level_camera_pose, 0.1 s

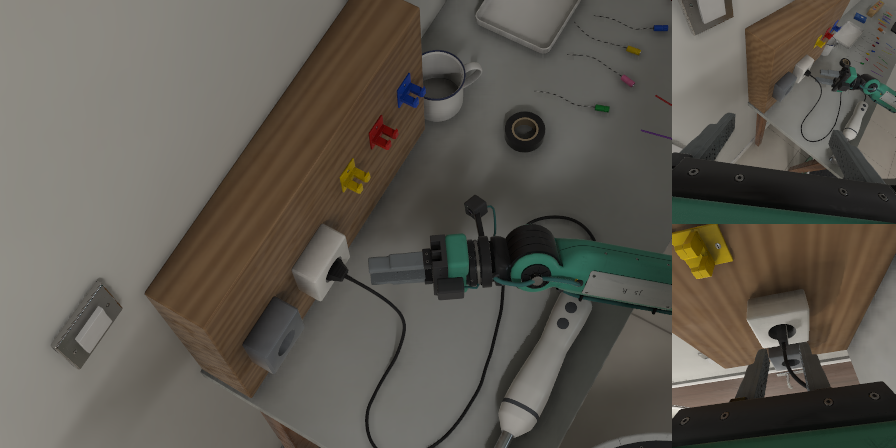R -76 1411 525, -100 0 -5, 0 100 0, 36. L -246 1146 179, 6 66 75, 100 -6 -3, 110. Camera 1560, -9 92 39, 100 9 0
R481853381400500495500600500036 L438786295506566575600494497110

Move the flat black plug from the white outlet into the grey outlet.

R475853381400500495500600500036 L438786295506565575600494497110
